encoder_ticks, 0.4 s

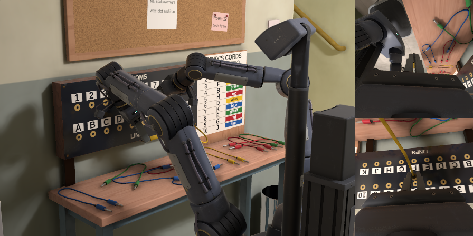R joints -50 21 -5 73 -49 65 50, 526 -5 263, 76 0 -65, -1 100 -1, 12. L joints 1 12 13 70 5 107 -97, 395 180 200, -18 -42 -89, 93 -37 -1, 5. Torso joints 254. Base. Camera -757 1141 630, 70 -67 -24, -69 -72 0
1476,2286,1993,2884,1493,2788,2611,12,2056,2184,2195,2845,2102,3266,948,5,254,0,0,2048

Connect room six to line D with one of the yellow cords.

1517,2346,1997,2769,1529,2800,2542,0,2056,2183,2195,2845,2103,3267,948,0,254,0,0,2048
